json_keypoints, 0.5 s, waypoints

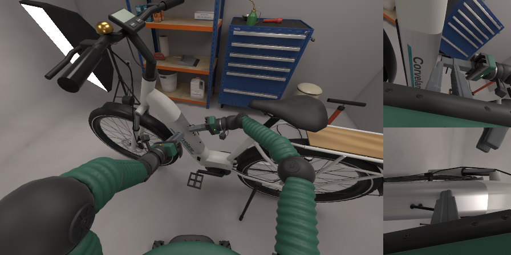R 680 2 672, 16 91 -38, -22 41 89, 0. L 587 58 725, 86 -43 -27, -28 -85 44, 18. Base. Head 0 44. Camera 115 -1 1235, 72 0 -70, 0 -100 0
{"right": {"points": [660.0, -107.2, 717.5, 682.0, -1.9, 663.4, 677.6, 6.2, 681.1]}, "left": {"points": [483.2, 109.3, 757.1, 581.5, 41.7, 733.7, 592.3, 74.1, 716.7]}, "base": [0.0, 0.0, 0.000], "head": [0.001, 0.769]}

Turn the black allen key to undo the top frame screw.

{"right": {"points": [674.0, -112.7, 715.1, 689.6, -10.4, 653.5, 685.9, -1.3, 671.0]}, "left": {"points": [482.6, 108.4, 756.8, 581.1, 41.3, 733.2, 591.8, 73.8, 716.3]}, "base": [0.3, 0.0, 0.000], "head": [0.000, 0.769]}
